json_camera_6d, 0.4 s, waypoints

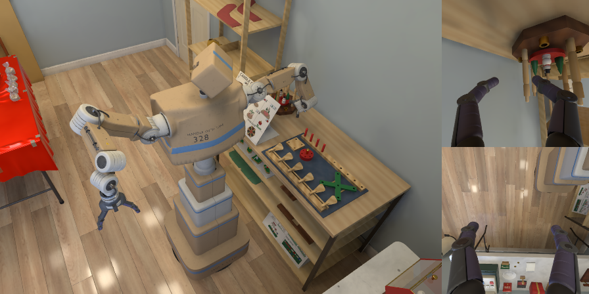R -389 274 1215, -2 69 72, 86 -35 37, 126, tips 0 -74 146, 0 74 147. L 510 -292 2077, 17 -20 96, -98 -16 14, 59, tips 0 38 146, 0 -38 146. Base. Camera 1417, 2 -70 -72
{"right": {"position": [-0.389, 0.274, 1.215], "rotation": [-0.509, -0.626, 0.591, 0.861, -0.354, 0.366], "gripper": 0.126, "thumb": [0.000, -0.074, 0.146], "index": [0.000, 0.074, 0.147]}, "left": {"position": [0.510, -0.292, 2.077], "rotation": [-0.127, 0.966, 0.225, -0.978, -0.160, 0.135], "gripper": 0.059, "thumb": [0.000, 0.038, 0.146], "index": [0.000, -0.038, 0.146]}, "base": [0.000, 0.000, 0.000]}

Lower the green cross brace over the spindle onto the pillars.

{"right": {"position": [-0.389, 0.274, 1.215], "rotation": [-0.509, -0.626, 0.591, 0.861, -0.356, 0.365], "gripper": 0.126, "thumb": [0.000, -0.074, 0.146], "index": [0.000, 0.074, 0.147]}, "left": {"position": [0.534, -0.215, 1.998], "rotation": [-0.384, 0.889, 0.250, -0.782, -0.458, 0.424], "gripper": 0.060, "thumb": [0.000, 0.039, 0.146], "index": [0.000, -0.038, 0.146]}, "base": [0.000, 0.000, 0.000]}
